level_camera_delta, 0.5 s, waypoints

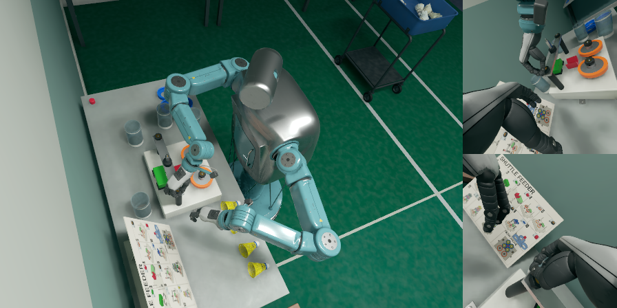R -55 1124 495, 0 100 -2, -81 -2 -58, 0, tips 27 48 117, 25 54 124, 3 61 125. L 67 1109 376, 0 100 0, 94 0 -35, 85, tips 15 3 125, 21 -97 126, 4 -96 125. Base. Camera 1330, 11 85 52, 99 -13 0

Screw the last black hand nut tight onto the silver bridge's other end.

R500498501500500500500t492514494i494479491m502482494 L501500501500500500499t500500500i500500500m500500500 B500500500
